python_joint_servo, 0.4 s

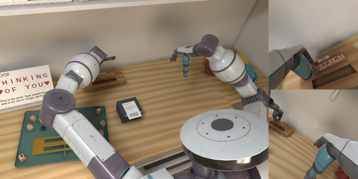R joints 108 55 -40 117 -116 102 -135, 720 -282 246, 0 0 -100, 100 0 0, 119, tips 21 -14 152, 30 130 154, 6 130 155. L joints 138 29 -111 73 77 -59 56, 981 149 53, -8 0 -100, -99 -9 8, 4, tips 21 -41 153, 24 -74 155, 9 -56 79. Torso joints 272. Base. Camera -13 418 1018, 60 -35 -72, -39 -91 12
right.servo_j([1.877, 0.961, -0.699, 2.035, -2.024, 1.777, -2.350])
right.gripper.move(0.119)
right.move_thumb(0.021, -0.014, 0.152)
right.move_index(0.030, 0.130, 0.154)
right.move_middle(0.006, 0.130, 0.155)
left.servo_j([2.416, 0.509, -1.929, 1.273, 1.348, -1.027, 0.973])
left.gripper.move(0.004)
left.move_thumb(0.021, -0.041, 0.153)
left.move_index(0.024, -0.074, 0.155)
left.move_middle(0.009, -0.056, 0.079)
torso.move(0.272)
base.move(0.000, 0.000, 0.000)

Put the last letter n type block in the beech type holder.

right.servo_j([1.877, 0.961, -0.699, 2.034, -2.024, 1.776, -2.351])
left.servo_j([2.436, 0.546, -1.978, 1.392, 1.185, -0.951, 1.147])
left.gripper.move(0.000)
left.move_thumb(0.023, -0.055, 0.148)
left.move_index(0.026, -0.059, 0.150)
